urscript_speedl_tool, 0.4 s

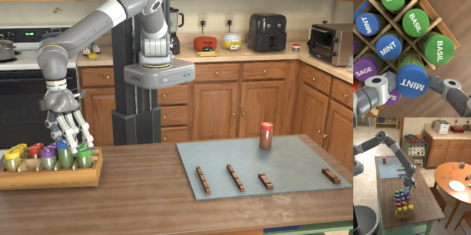R -363 511 1163, 4 100 -3, 76 -5 -64, 39, tips 0 -32 175, 30 95 176, 0 30 178, -30 94 176. Base. Camera 660, 0 35 94, 100 0 0

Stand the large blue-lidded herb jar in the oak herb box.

speedl(in_tool([0.001, -0.003, 0.064, 0.00, 0.00, 0.00]), a=5)
rq_move(214)
set_thumb([0.000, 0.000, 0.000])
set_index([0.000, 0.000, 0.000])
set_middle([0.000, 0.000, 0.000])
set_ring([0.000, 0.000, 0.000])
set_base([0.000, 0.000, 0.000])
